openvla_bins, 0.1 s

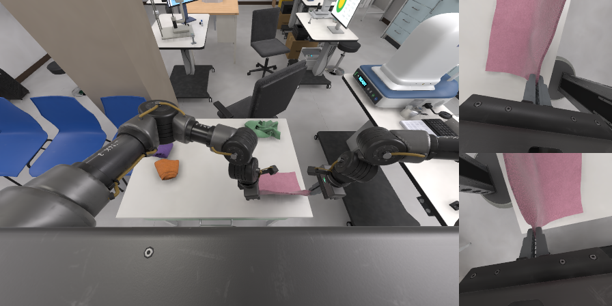R 335 153 612, -13 55 83, 0 -83 55, 4. L 105 154 614, 30 53 80, 0 83 -55, 3. Base. Camera 1543, 0 -53 -85

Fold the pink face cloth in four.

128 123 134 124 129 125 0 127 124 133 124 127 129 0 128 128 128
